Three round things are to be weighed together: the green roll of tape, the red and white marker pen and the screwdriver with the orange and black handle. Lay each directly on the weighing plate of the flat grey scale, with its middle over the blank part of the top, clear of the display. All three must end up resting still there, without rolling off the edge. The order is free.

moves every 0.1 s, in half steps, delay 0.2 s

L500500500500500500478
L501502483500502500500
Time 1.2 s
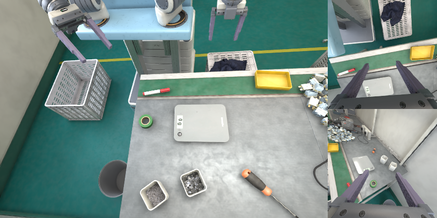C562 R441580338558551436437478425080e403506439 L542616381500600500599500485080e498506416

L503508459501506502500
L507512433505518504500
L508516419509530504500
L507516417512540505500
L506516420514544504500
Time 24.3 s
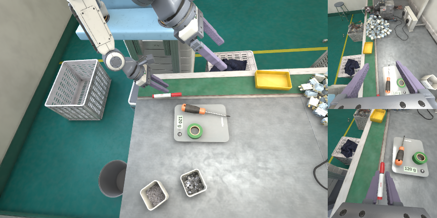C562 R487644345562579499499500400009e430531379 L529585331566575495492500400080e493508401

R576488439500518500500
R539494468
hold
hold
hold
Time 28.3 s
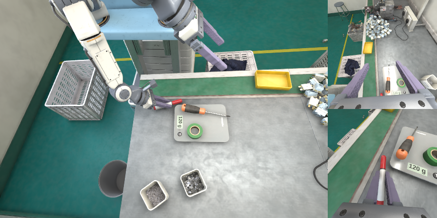C562 R486665339562577516524500403016e432553363 L529585331566575495492500400080e493508401

R514408489500510500500
R527392482502518499500
R545388471502526499500
R564394460500530500500
R585412447500532500500
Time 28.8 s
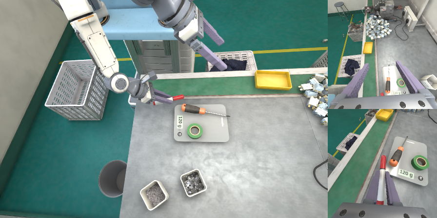C562 R489649336563577511517500401016e431543369 L529585331566575495492500400080e493508401

R598432438500534500500
R608464431499534498500
R613492431499534498500
R607528434499534498500
R598556438499534498500
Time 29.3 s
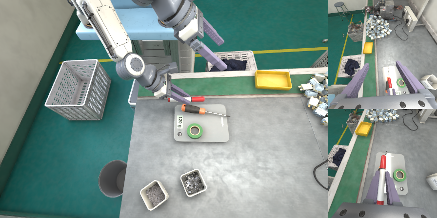C562 R506634325564577497495500400016e437538376 L529585331566575495492500400080e493508401

R577582450499530498500
R556594462499526498500
R533586478500518500500
R516568488
R507540496
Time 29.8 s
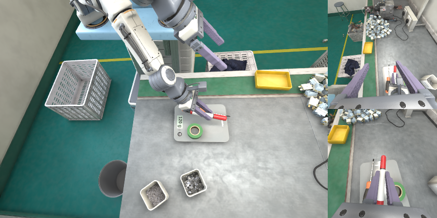C562 R527648312562576481471500404016e450555372 L529585331566575495492500400080e493508402

hold
hold
R498502501
hold
hold
R498510501
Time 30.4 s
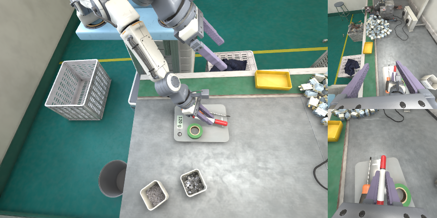C562 R528655311561577480468500405016e452563371 L529585331566575495492500400080e493508401

R498522501
R498528501
R500524500
R500518500
R500514500
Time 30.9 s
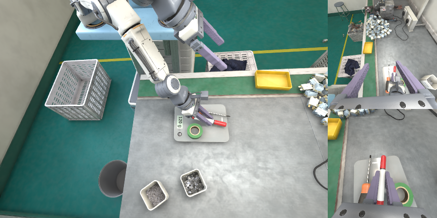C562 R528658312561577480468500405016e453565370 L529585331566575495492500400080e493508401

hold
hold
R500500500
hold
hold
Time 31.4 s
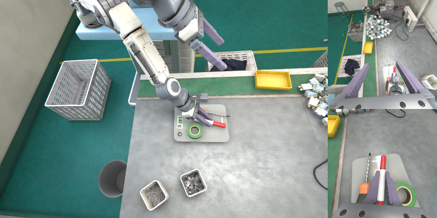C562 R528661312561577480468500405016e453567370 L529585331566575495492500400080e493508401

R500500500500500500512
hold
hold
hold
hold
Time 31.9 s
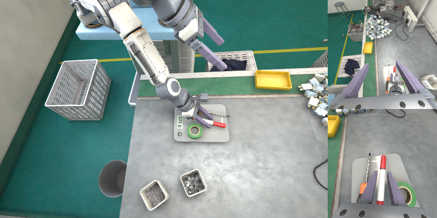C562 R528661312561577480468500405027e453567370 L529585331566575495492500400080e493508401

hold
R500478500
R498454501
R494422501
R485408506
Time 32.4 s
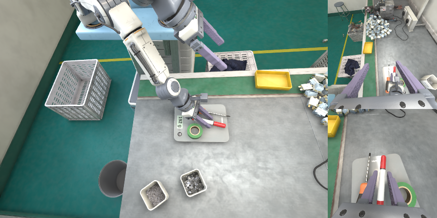C562 R528660312561577480468500405028e453566370 L529585331566575495492500400080e493508401

R467400510
R450404518500500500540
R436420522500500500540
R433436524500500500540
R442456520500500500513
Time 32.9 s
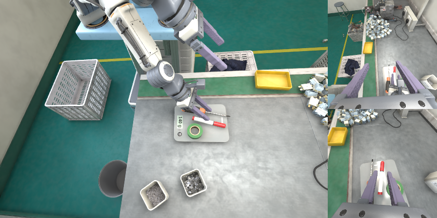C562 R523641313561576479468500405038e448550374 L529585331566575495492500400080e493508401

R456472517
R475486508
hold
hold
R500500500
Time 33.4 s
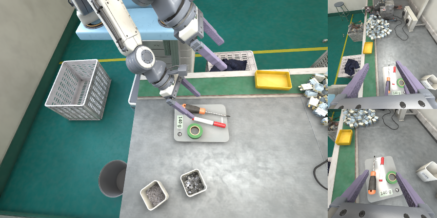C562 R512631317561576479468500405080e440537379 L529585331566575495492500400080e493508401

hold
hold
hold
hold
hold
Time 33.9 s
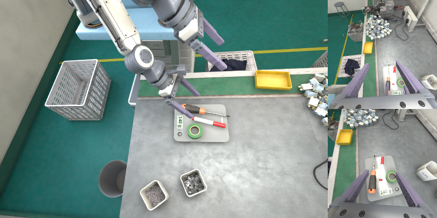C562 R511631317561576479468500405080e440537379 L529585331566575495492500400080e493508401

hold
hold
hold
hold
hold
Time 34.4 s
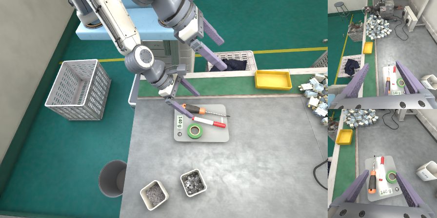C562 R511631317561576479468500405080e440537379 L529585331566575495492500400080e493508401

done
